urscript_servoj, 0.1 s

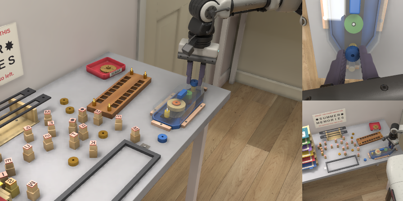R joints 60 108 -79 126 -69 87 -49, 608 44 59, 0 0 -100, 90 44 0, 23. Torso joints 487. Camera 60 888 602, 55 -65 -53, -74 -67 5
servoj([1.0442, 1.8894, -1.3862, 2.2034, -1.2071, 1.5258, -0.8499])
rq_move(202)
set_torso([0.487])

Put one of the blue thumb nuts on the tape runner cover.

servoj([1.0464, 1.9006, -1.3929, 2.2007, -1.2021, 1.5150, -0.3684])
rq_move(215)
set_torso([0.486])
